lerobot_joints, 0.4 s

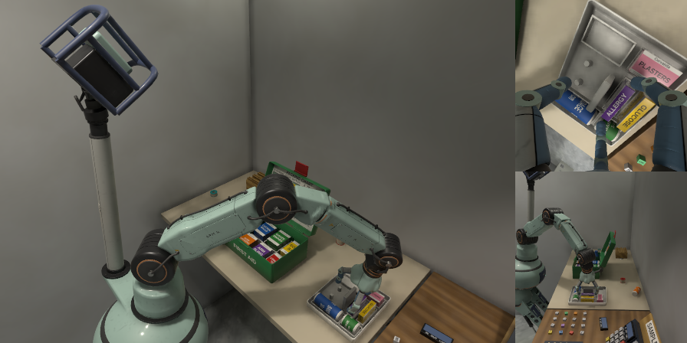R joints 43 49 70 18 69 37, 440 -353 62, -1 29 -96, 1 -96 -29, 97, tips 0 -56 147, 49 28 147, -49 28 147. Torso joints 277. Base. Camera -263 -696 962, 57 64 -51, 75 -67 -1
{"j1.pos": 42.7, "j2.pos": 48.8, "j3.pos": 70.3, "j4.pos": 18.5, "j5.pos": 68.5, "j6.pos": 37.2, "grip.pos": 68, "thumb_x.pos": 0.0, "thumb_y.pos": -56.5, "thumb_z.pos": 146.7, "index_x.pos": 48.6, "index_y.pos": 28.4, "index_z.pos": 146.7, "middle_x.pos": -49.1, "middle_y.pos": 28.1, "middle_z.pos": 146.8, "t1.pos": 277.1, "forward.pos": 0.0, "left.pos": 0.0, "turn_left.pos": 0.0}

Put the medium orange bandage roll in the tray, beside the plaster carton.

{"j1.pos": 43.3, "j2.pos": 46.0, "j3.pos": 68.9, "j4.pos": 17.9, "j5.pos": 72.6, "j6.pos": 38.1, "grip.pos": 69, "thumb_x.pos": 0.0, "thumb_y.pos": -56.7, "thumb_z.pos": 146.7, "index_x.pos": 48.6, "index_y.pos": 28.1, "index_z.pos": 146.7, "middle_x.pos": -49.5, "middle_y.pos": 28.2, "middle_z.pos": 146.8, "t1.pos": 277.2, "forward.pos": 0.1, "left.pos": 0.0, "turn_left.pos": 0.0}
